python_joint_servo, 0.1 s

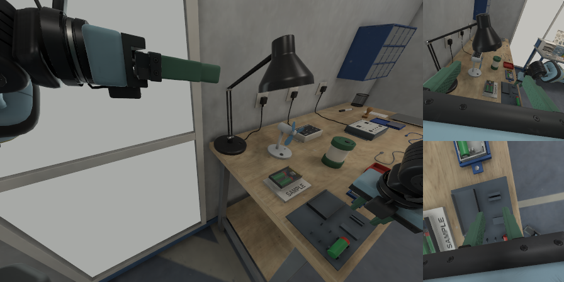R joints 115 58 -78 118 -106 99 105, 504 -305 74, 27 -17 -95, -73 -68 -8, 31. L joints 121 57 -45 134 75 -57 -136, 442 117 395, 68 -71 -17, -72 -70 2, 110. Torso joints 380. Base. Camera 210 23 422, 81 21 -55, 26 -97 0
right.servo_j([2.009, 1.008, -1.361, 2.058, -1.855, 1.729, 1.836])
right.gripper.move(0.031)
left.servo_j([2.108, 0.989, -0.784, 2.339, 1.314, -1.001, -2.367])
left.gripper.move(0.110)
torso.move(0.380)
base.move(0.000, 0.000, 0.000)

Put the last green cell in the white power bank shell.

right.servo_j([2.026, 0.994, -1.386, 2.214, -1.823, 1.745, 2.014])
left.servo_j([2.112, 0.988, -0.783, 2.337, 1.316, -1.004, -2.367])
torso.move(0.379)
